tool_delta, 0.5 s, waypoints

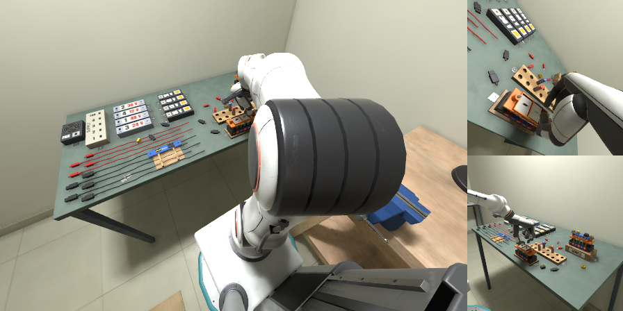R 58 481 622, 28 96 10, -41 2 91, 5, tips 24 47 155, 25 86 157, 9 62 102, -14 59 89, -31 56 80. Base. Camera 589, 0 80 60, 100 0 0

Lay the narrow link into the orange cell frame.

R592489470495504467499t500500500i500500500m500500503r500499503l500500504
